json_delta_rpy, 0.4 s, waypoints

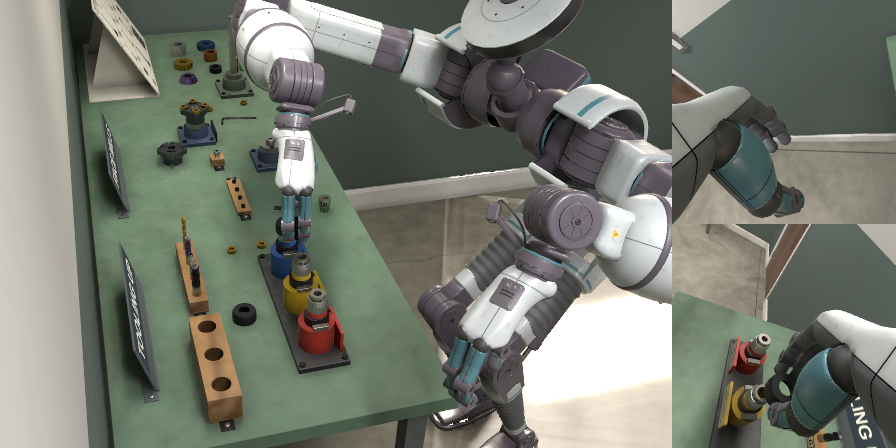R 685 56 1013, 0 -1 -100, 59 81 -1, 37, tips 21 29 153, 34 86 155, 9 86 154. L 661 531 1034, 0 1 -100, -95 -31 0, 62, tips 21 -17 154, 34 -99 155, 9 -99 155. Camera 1293 1104 1851, -45 -69 -57, -85 53 4

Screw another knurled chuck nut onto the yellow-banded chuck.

{"right": {"position": {"x": -0.9, "y": 14.8, "z": -14.8}, "rotation": {"roll": 0.4, "pitch": 0.1, "yaw": 0.9}, "grip": 0.19, "thumb": {"thumb_x": 1.1, "thumb_y": 14.9, "thumb_z": -3.1}, "index": {"index_x": -0.9, "index_y": -6.8, "index_z": -1.7}, "middle": {"middle_x": 0.3, "middle_y": -7.5, "middle_z": -2.1}}, "left": {"position": {"x": -0.5, "y": -0.5, "z": 0.7}, "thumb": {"thumb_x": 0.1, "thumb_y": 0.9, "thumb_z": 0.2}, "index": {"index_x": 0.0, "index_y": -0.2, "index_z": 0.0}, "middle": {"middle_x": 0.0, "middle_y": -0.1, "middle_z": 0.0}}}
